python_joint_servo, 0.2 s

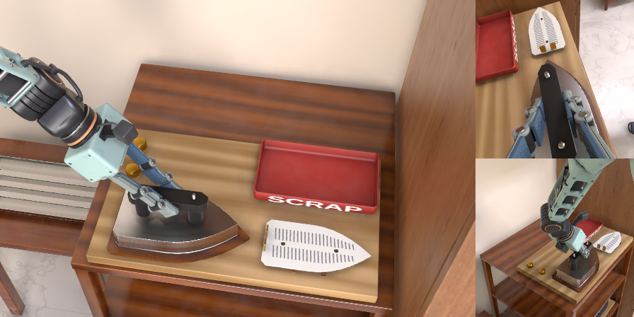R joints -26 31 -18 117 -49 39 -55, 498 -82 879, 18 -59 -79, -96 -29 0, 27. Torso joints 309. Base. Camera -1 -439 1751, 56 26 -79, 43 -90 1
arm.servo_j([-0.454, 0.546, -0.310, 2.051, -0.852, 0.687, -0.964])
arm.gripper.move(0.027)
torso.move(0.309)
base.move(0.000, 0.000, 0.000)

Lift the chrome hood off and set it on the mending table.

arm.servo_j([-0.449, 0.510, -0.303, 2.051, -0.840, 0.715, -0.994])
arm.gripper.move(0.013)
